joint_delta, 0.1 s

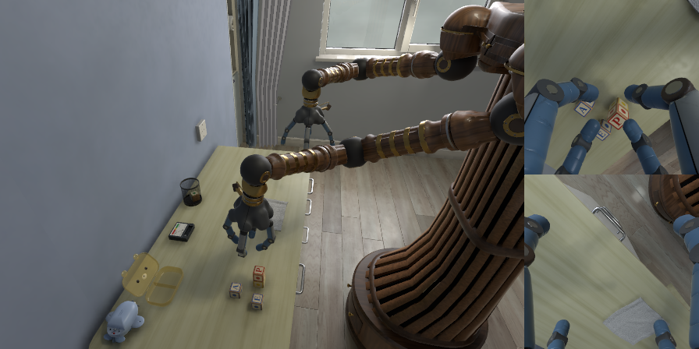R joints 55 74 -90 119 76 -98 -26, 585 -220 939, 0 0 -100, 0 100 0, 195, tips 0 -110 179, 109 0 179, 0 109 179, -109 0 179. L joints -35 57 75 97 -52 -102 33, 725 350 879, 12 0 -99, -10 -100 -1, 53, tips 0 36 179, 37 0 179, 0 -36 179, -36 0 179. Torso joints 322. Camera 543 968 1588, 17 -80 -57, -98 -20 -2

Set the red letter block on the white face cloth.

Ri500500500r500500500 L520506521497455491495499t500499500i499500500m500501500r501500500
